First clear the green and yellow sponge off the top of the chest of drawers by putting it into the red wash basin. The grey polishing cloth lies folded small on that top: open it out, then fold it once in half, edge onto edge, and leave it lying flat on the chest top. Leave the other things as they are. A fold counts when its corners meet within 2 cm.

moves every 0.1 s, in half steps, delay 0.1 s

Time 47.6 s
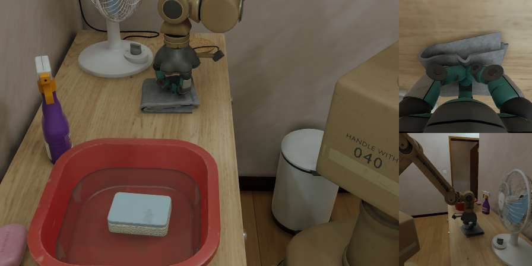C538 R488651488500600500451500413000t500490612i509505612m492505613e563530474

hold
hold
Ri485491482
Rt500510491
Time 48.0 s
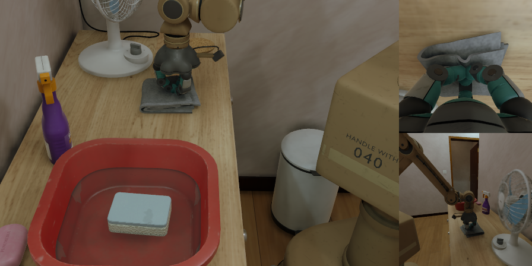C538 R488651489500600500451500413000t500490613i509505613m492505613e563530474

hold
Rm516491481
hold
hold
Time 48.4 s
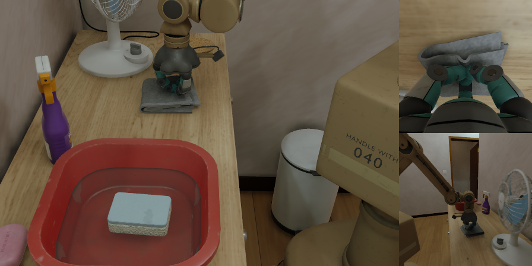C538 R488651488500600500451500413000t500490613i508505613m492505613e563530474

hold
R500496500
R496480498
R490460496
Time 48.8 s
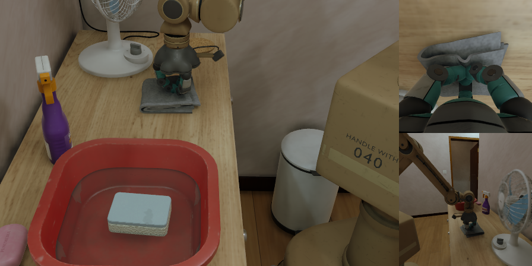C538 R488651489500600500451500413000t500490613i508505613m492505613e563530474

R486440493
R484432491
R486442493
R488458496
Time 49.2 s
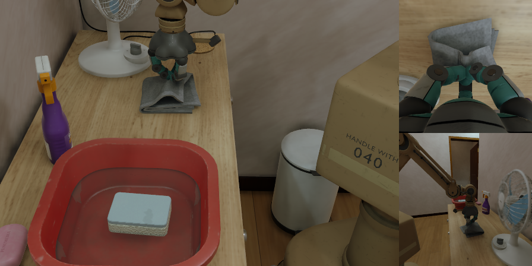C538 R486639487500600500451501413000t500491613i508505613m492505613e567524472

R494476498
hold
hold
hold
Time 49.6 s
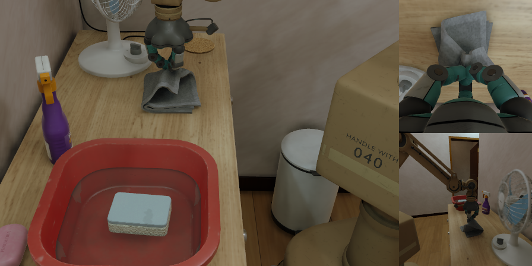C538 R484634486500600500451500413000t500491613i508505613m492505613e569522472

hold
hold
R504518502
R510538504
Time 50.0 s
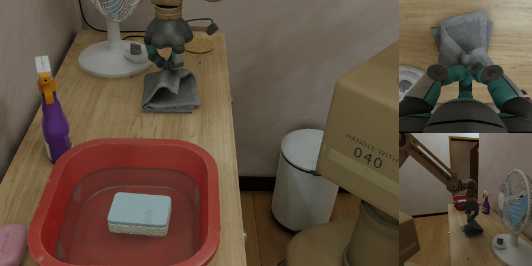C538 R484634486500600500451500413000t500491613i508505613m492505613e569522472

R516554507
R518558509
R516552507
R512538504
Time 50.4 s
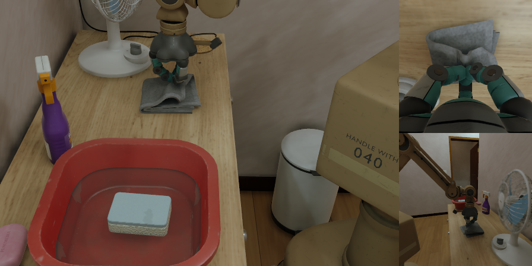C538 R487644488500600500451500413000t500491613i508505613m492505613e565526473

R508520502
hold
hold
hold
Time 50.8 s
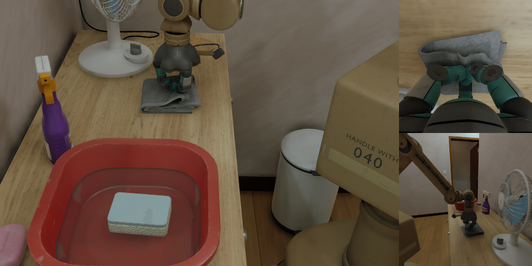C538 R489650489500600500451500413000t500491613i508505613m492505613e564529474

Rt500507493i487493485m513493484
Rt500494501i500500497m500500497
Rt500482505i517510505m483510505
Rt500475507i523513507m477513507
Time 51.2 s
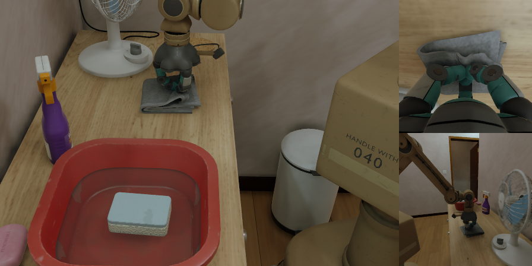C538 R489650488500600500451500413000t500489613i509505613m492505613e564529474

Rt500479506i522513507m477513507
Ri513508504m486508504
hold
Rt500498500m498501500
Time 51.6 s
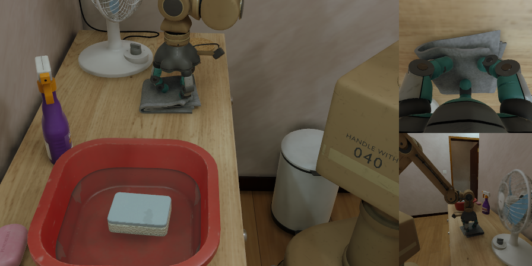C538 R489650488500600500451500413047t500466620i529517619m471517619e564529474

hold
hold
hold
hold
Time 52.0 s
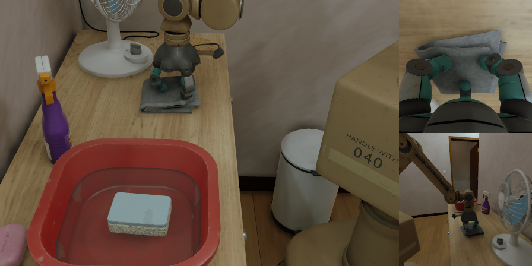C538 R489650488500600500451500413051t500464620i531518620m469518619e564529474

R500492500
R500478500i502501500
R500462500i501501500
R500450500
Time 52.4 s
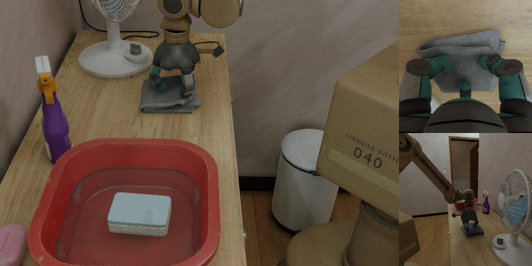C538 R488648488500600500451500413051t500464619i531518620m469518619e565528474

R498456500t500503500i496498500m503498500
R496476500t500505500i493496500m504498500
R494492500i495497500m504498500
Rt500505500i495497500m504498500
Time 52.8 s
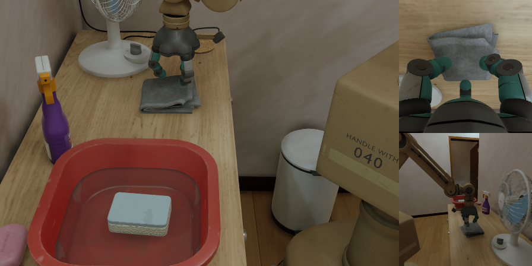C538 R488639488500600500451500413047t500466620i530517620m471517620e568523473

Rt500505500i495497500m504498500
Rt500505500m504497500
Rt500503499i496497498m504498498
R502508500t500501500i499499500m501499500
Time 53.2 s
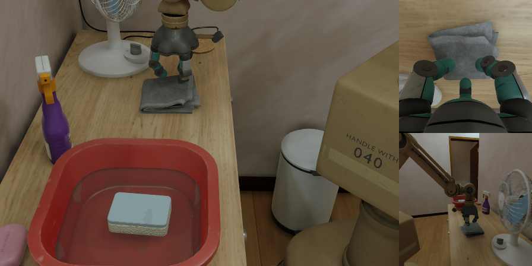C538 R488639488500600500451500413036t500472620i524514620m475515620e568523473

R504522500t500501500m501499500
R506534502
R506538502
R506534500
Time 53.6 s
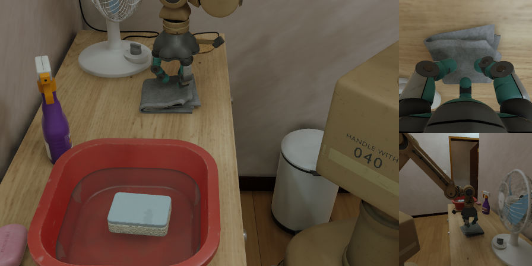C538 R488644489500600500451500413033t500474619i523513620m476514619e566525473

R504528500
R502520500
R500518500
R500514500
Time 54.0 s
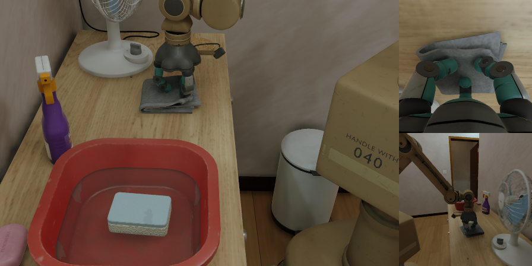C538 R489650489500600500451500413032t500474619i523513620m477513619e564529474

Ri500500499
Rt500502500i498499499m502499500
Rt500504498i493496496m506497497
R500500500t500511494i484491490m515492490
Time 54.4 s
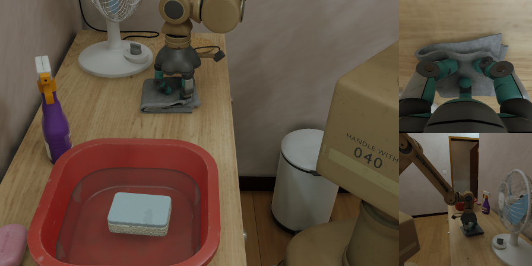C538 R489652489500600500451500413031t500474619i523513619m477513619e563530474

Rt500518488i477487480m522487480
Rt500518486i478487477m522487478
Rt500512491i486492485m514492486
Ri486492485m514492486
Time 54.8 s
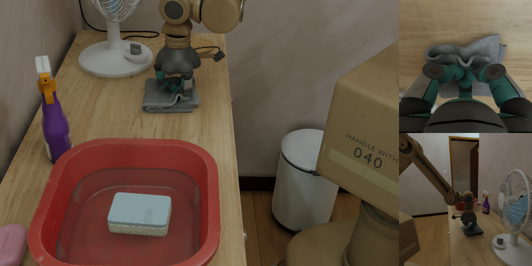C538 R489652489500600500451500413005t500487613i510506612m489507612e563530474

Ri485492485
Rm515491485
Rt500510492i485491484
Rm515491484
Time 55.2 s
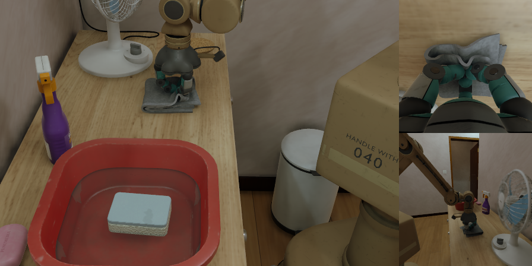C538 R489652489500600500451500413005t500487613i510506612m489506612e563530474

Ri484491483
R500500500t500511491m516491483
hold
Ri484491482
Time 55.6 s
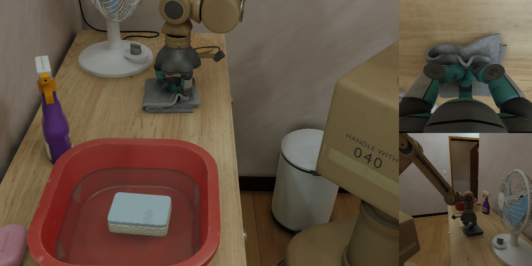C538 R489652489500600500451500413004t500487613i510506613m489506613e563530474

hold
hold
hold
hold
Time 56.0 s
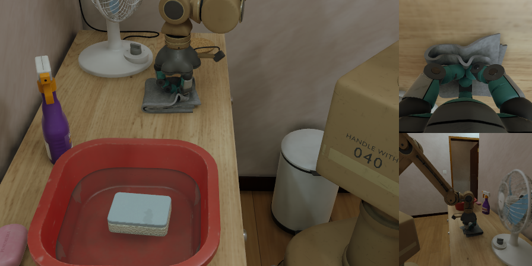C538 R489652489500600500451500413004t500487614i510506613m489506613e563530474

hold
hold
hold
R496486498
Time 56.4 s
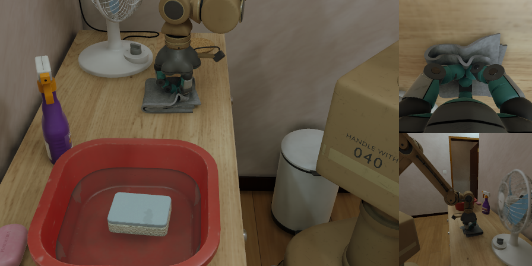C538 R489652489500600500451500413004t500487614i510506613m489506613e563530474

R492472498
R490458496
R488450494
R488446494
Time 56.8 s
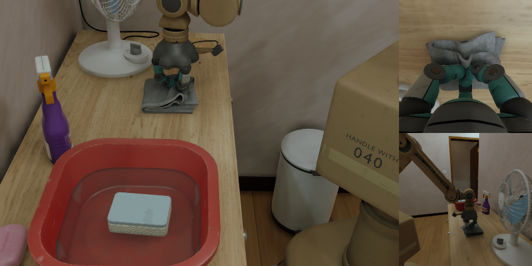C538 R487646488500600500451500413004t500487614i510506613m489506613e565527473

R488448496
R490458496
R494472496
R496486498
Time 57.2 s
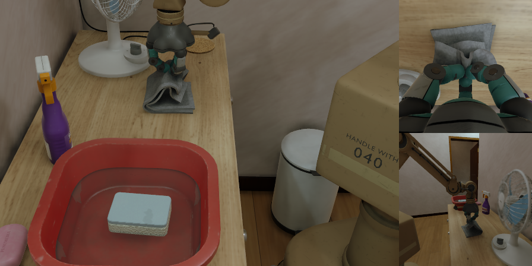C538 R485636487500600500451500413004t500487614i510506613m489506613e569523472

hold
hold
hold
hold
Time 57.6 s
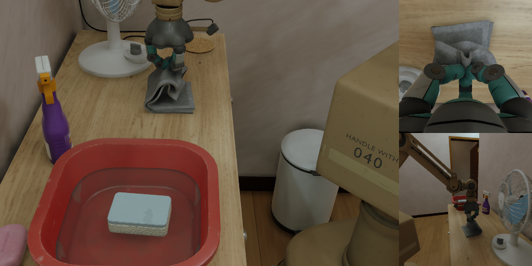C538 R484634487500600500451500413004t500487614i510506613m489506613e569522472

hold
R502500500
hold
hold
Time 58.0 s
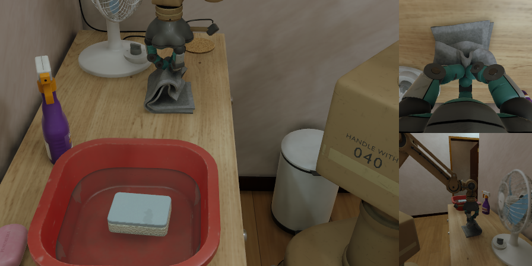C538 R484634487500600500451500413004t500487614i510506613m489506613e569522472

R500500502
hold
hold
hold
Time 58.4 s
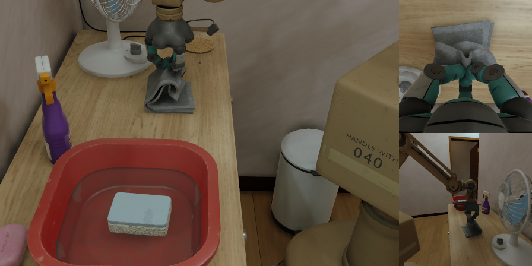C538 R484634487500600500451500413004t500487614i510506613m489506613e569522472

hold
R490486490
R477472479
R461458466
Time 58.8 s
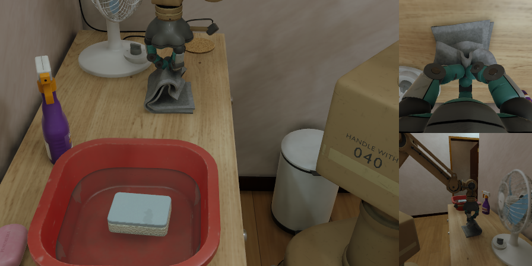C538 R484633486500600500450500413004t500487614i510506613m489506613e569522471

R450446458
R446438454
R444436450
R442438452
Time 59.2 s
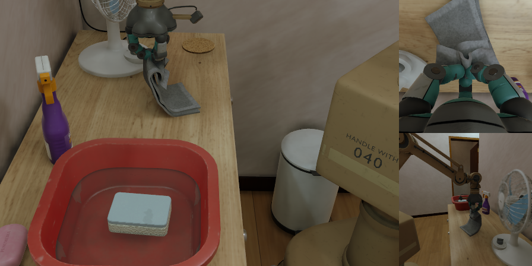C538 R474622478500600501451501413004t500487614i510506613m489506613e569522467

R442438452
R442438450
R442440450
R442444452
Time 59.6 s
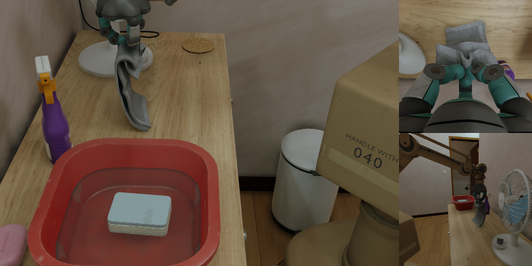C538 R461608467501600501451501413004t500487614i510506613m489506613e565526463

R446450456
R459462464
R475478477
R494506490
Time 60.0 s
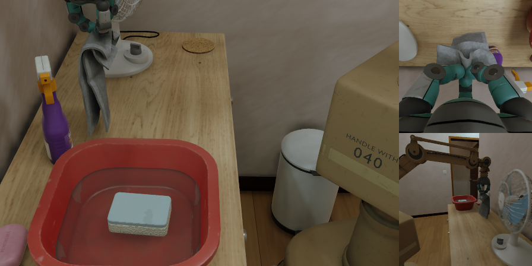C538 R450598457501600501451501413004t500487614i510506613m489506613e558534459

R512532497
R528552499498500500500
R538566500498500498500
R544570502500500492500
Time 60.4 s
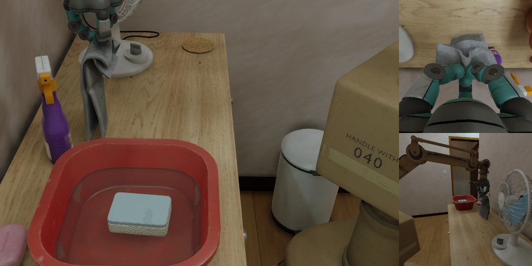C538 R452603455500600500451500413004t500487614i510506613m489506613e559533458

R548568500501500486500
R554566500501500480500
R556562500501500476500
R556562500499500474500
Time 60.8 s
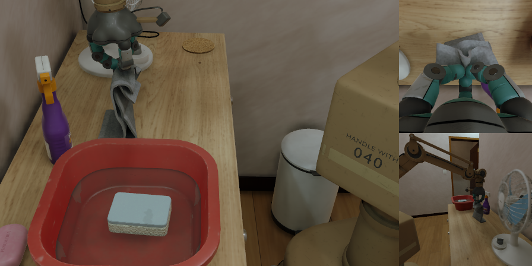C538 R462619456509600500451505413004t500487614i510506613m489506613e560532458

R558562500499500474500
R560556500501500478500
R560550498501500482500i483490481
R562542499
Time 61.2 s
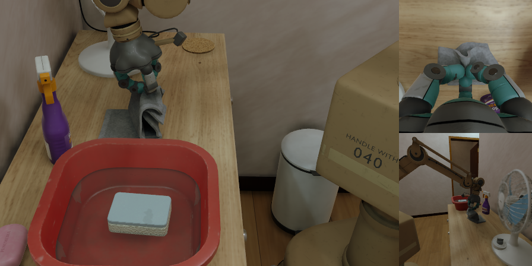C538 R475632456526597500452513413004t500487614i510506613m489506613e558535458

R560536500500500494500t500512490
R550536500m516491482
R534540499
R512542500m517490482
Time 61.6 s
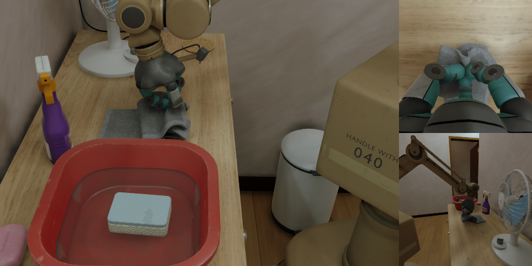C538 R488641456530595500453515413004t500487614i510506614m489506613e559534458

R500542502500500500500
R504534500500500510500
R516524499499500520500i483490480m517490481
R530514499501500528500
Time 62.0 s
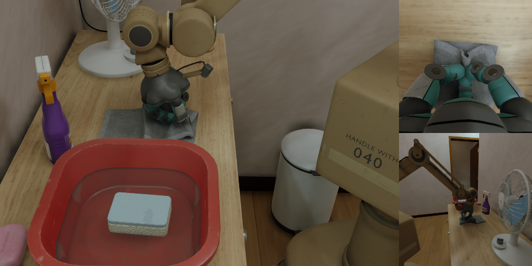C538 R489650456528596500452514413004t500487614i510506614m489506614e557537458

R536508501501500532500
R534502501499500530500
R530500501499500524500
R516502499501500514500
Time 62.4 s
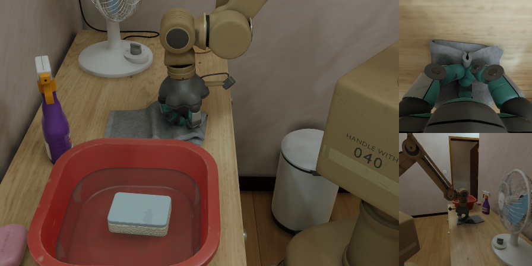C538 R496652456506600500451503413004t500487614i510506614m489506614e563528458

hold
R500500500500500500500
hold
hold
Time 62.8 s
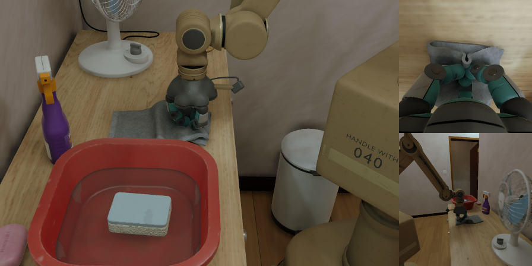C538 R498653456500600500450500413004t500487614i510506614m489506614e565525458

Rt500504496i490494490m510495490
Rt500489502i507504501m493504501
Rt500479505i520511505m481511505
Rt500476506i522513506m479512506
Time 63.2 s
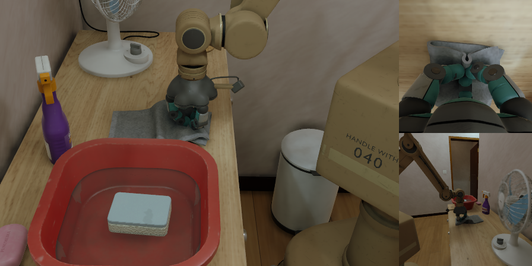C538 R498653456500600500450500413006t500485614i511506614m488507614e565525458

Rt500485504i519511505m479512506
Ri510506502m482510503
Ri504502501m485508502
hold
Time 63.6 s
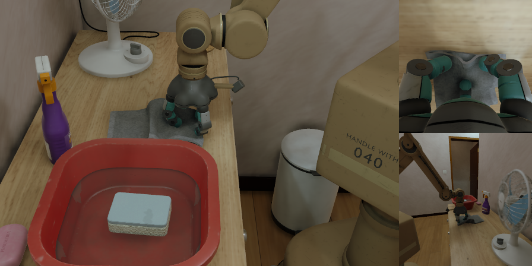C538 R498652456500600500450500413050t500464620i531518619m470517619e565525458

hold
Rt500501500i499499500
Rt500504498i495497498m503498499
R500498500t500507498i492495497m509495498
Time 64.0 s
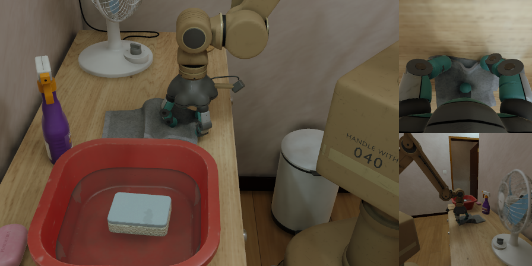C538 R498652456500600500450500413056t500464620i532518620m463522619e565525458

R500482500t500508497i490494496m512493497
R498464500i493496497
R484448495500502500500t500494502i506503502m500500502
R465444487500506500500t500496503i504502503
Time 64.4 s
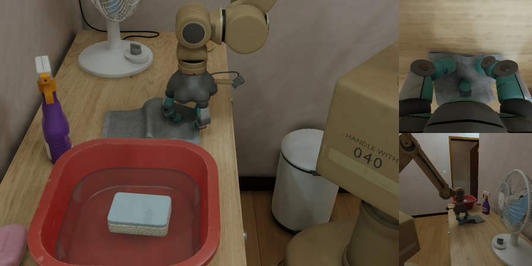C538 R498648456500600500450500413037t500472617i523513617m472516617e568523458

R435460477500510500500t500500502i501500503m499501502
R409482470500514500500m502499501
R397494466500514500500t500505500i497498500m504498500
R397498466500514502500t500503500m504498500
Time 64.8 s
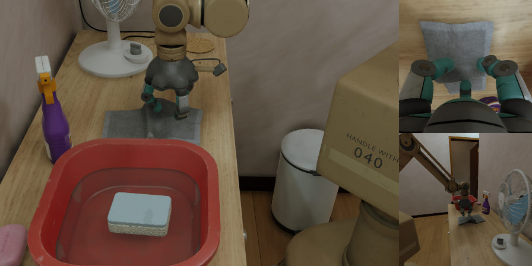C538 R485640451501600500444501417042t500470620i526515620m471517619e567524456

R401498468500516502500m504498500
R409498470500514502500t500501499i498499499m502499499
R431500477498510502500t500504498i494497497m505497497
R457500484498506502500t500500501i500500501m502499500
